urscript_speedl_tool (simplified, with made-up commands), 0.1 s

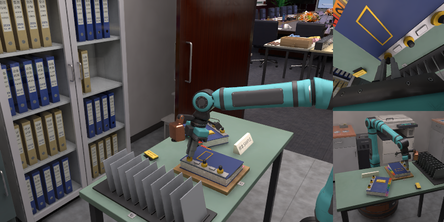R 99 601 1025, -22 97 -9, 38 0 -92, 13. Base. Camera 695, 0 38 93, 100 0 0

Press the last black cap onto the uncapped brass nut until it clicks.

speedl(in_tool([0.009, 0.001, 0.030, 0.00, 0.00, 0.00]), a=5)
rq_move(255)
set_base([0.000, 0.000, 0.00])
